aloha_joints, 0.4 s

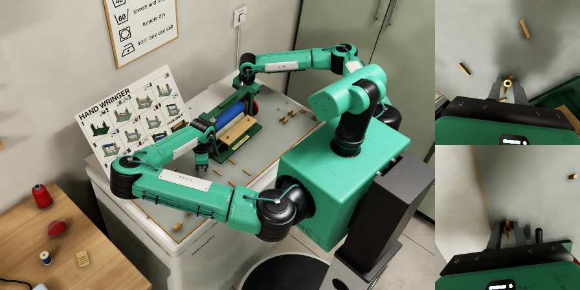R joints 84 41 -96 83 -93 79 -55, 670 -266 28, 0 0 -100, -99 -13 0, 26. L joints 94 34 -111 112 -94 72 -51, 510 123 27, 0 0 -100, 79 -62 0, 27. Torso joints 630. Camera -268 775 1267, 49 -46 -74, -67 -74 2
[1.638, 0.600, -1.933, 1.951, -1.641, 1.251, -0.882, 0.24, 1.472, 0.715, -1.680, 1.445, -1.623, 1.386, -0.960, 0.24, 0.630]

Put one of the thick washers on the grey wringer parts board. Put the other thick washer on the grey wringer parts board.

[1.692, 0.615, -1.892, 1.975, -1.579, 1.303, -0.889, 0.24, 1.515, 0.727, -1.660, 1.471, -1.600, 1.437, -0.952, 0.24, 0.630]
